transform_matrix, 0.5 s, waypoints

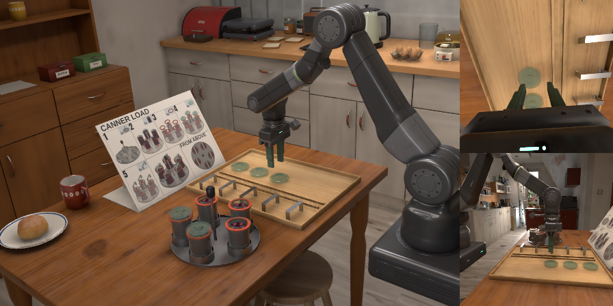R 601 -83 844, 0 1 -100, 0 100 1, 44. Base. Camera -292 1112 1536, 62 -68 -40, -76 -65 -8
matrix: -1.000 -0.004 -0.004 0.601 -0.004 1.000 0.006 -0.083 0.004 0.006 -1.000 0.844; gripper: 0.044
base: 0.000 0.000 0.000

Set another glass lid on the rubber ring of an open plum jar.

matrix: -1.000 -0.004 -0.003 0.601 -0.004 1.000 -0.001 -0.103 0.003 -0.001 -1.000 0.821
